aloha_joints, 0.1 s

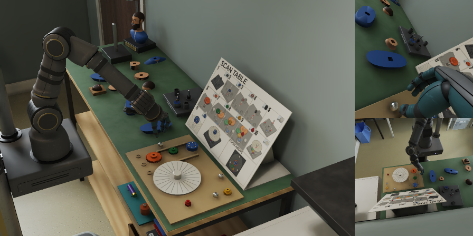R joints 1 12 -34 121 60 48 -105, 429 -118 72, 1 0 -100, 86 50 1, 26, tips 13 20 105, 20 58 105, 6 58 106. Torso joints 516. Base. Camera -102 -1350 1037, 36 75 -56, 90 -44 0
[0.021, 0.215, -0.588, 2.109, 1.040, 0.833, -1.837, 0.32, 0.013, 0.020, 0.105, 0.020, 0.058, 0.105, 0.006, 0.058, 0.106, 0.516, 0.000, 0.000, 0.000]

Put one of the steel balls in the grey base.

[0.028, 0.222, -0.590, 2.111, 1.045, 0.835, -1.849, 0.32, 0.012, 0.021, 0.105, 0.020, 0.058, 0.106, 0.006, 0.058, 0.106, 0.516, 0.000, 0.000, 0.000]
